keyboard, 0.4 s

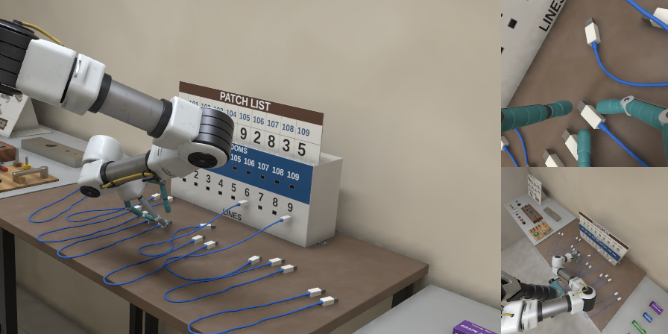R -191 618 1619, 43 71 56, -43 71 -56, 30, tips 0 -22 199, 19 10 199, -19 10 199. Base. Camera 646, 2 28 96, 100 -7 0

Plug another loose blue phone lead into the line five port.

> f7 w1
